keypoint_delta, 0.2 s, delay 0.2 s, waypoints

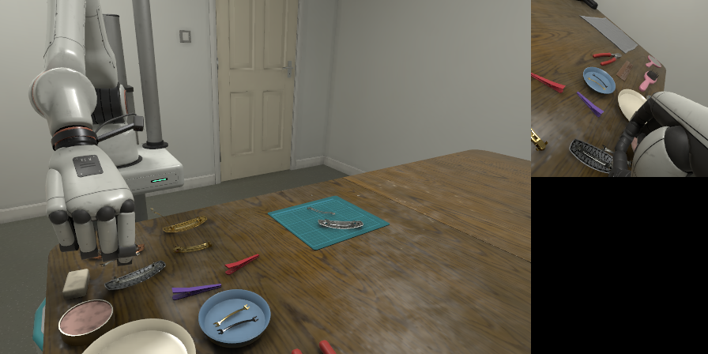R -236 323 454, 2 100 -2, 59 -3 -80, 0, tips 24 59 154, 27 74 156, 9 63 91, -14 60 82, -31 59 74. Camera 368, 1 35 94, 100 -2 0

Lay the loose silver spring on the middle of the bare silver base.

R517530514501500501501500501t500501499i500499499m500500500r500500500l501500500
